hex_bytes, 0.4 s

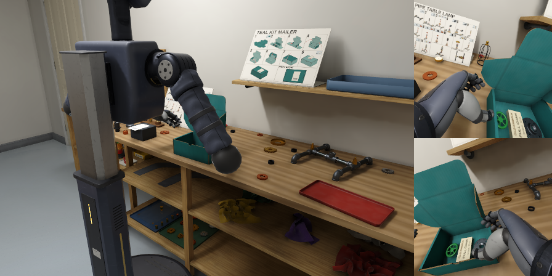R 5 459 1353, -37 62 70, 88 -1 48, 62, tips 15 8 125, 21 86 125, 4 85 125, -13 86 121, -27 88 109. L -173 460 1554, 74 64 -22, -30 1 -95, 61, tips 15 -9 124, 21 -85 125, 4 -86 125, -13 -86 122, -27 -88 109. Base. Camera 1381, 0 33 94, 100 1 0

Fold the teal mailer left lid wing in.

7058707CFA7E65563259280080080080080080080080080080080080080080080080370F74DA729776495BA800800800800800800800800800800800800800800800800800800
